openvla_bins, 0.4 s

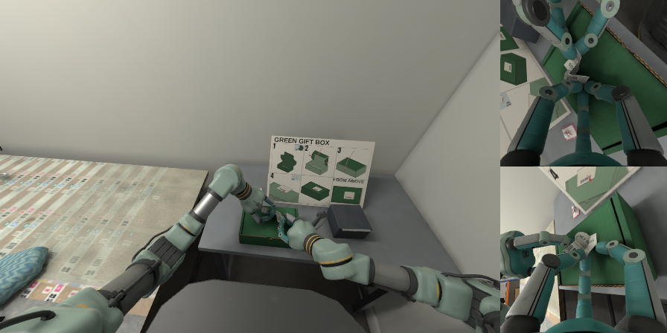R 119 200 653, -36 -10 93, 20 96 19, 12, tips 0 -6 146, 26 15 147, -4 5 144. L 71 183 693, 58 62 52, -34 77 -54, 5, tips 0 10 146, 9 -6 146, -8 -6 146. Base. Head 6 41. Camera 681, 0 -75 -66

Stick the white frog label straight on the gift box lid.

128 128 128 128 128 128 16 128 128 128 128 128 128 128 128 128 127 128 128 128 128 128 0 128 117 122 113 136 118 142 136 118 128 128 128 128 128
